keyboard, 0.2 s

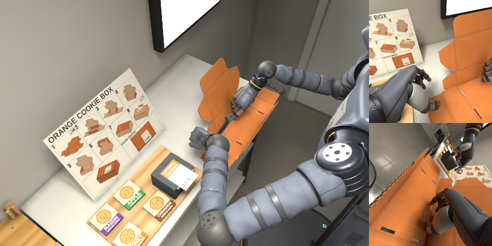R 223 1091 945, -20 97 16, -64 0 -77, 32, tips 15 14 124, 15 79 125, 6 44 74, -10 40 66, -21 39 60. L 70 1018 748, 28 88 38, 82 -1 -58, 36, tips 15 -12 124, 15 -82 126, 6 -44 74, -10 -40 66, -21 -39 60. Base. Camera 1962, -1 78 63, 100 2 0

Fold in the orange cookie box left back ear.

R> d7 f4 s6 k3 e2 l4 x1
